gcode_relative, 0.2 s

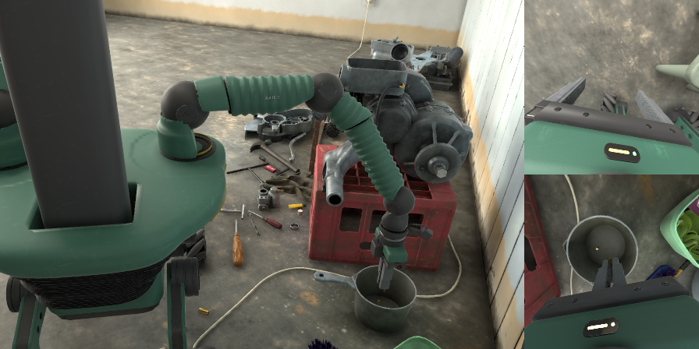R -77 -689 143, 0 -2 -100, -100 6 0, 7. L 389 224 260, 0 0 -100, 0 -100 0, 110. Base. Camera -936 -197 1036, 84 -15 -52, -16 -99 3

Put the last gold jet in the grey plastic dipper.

T1 G91 G1 X-1.6 Y2.0 Z-47.3 A0.0 B0.0 C0.0 S0.0
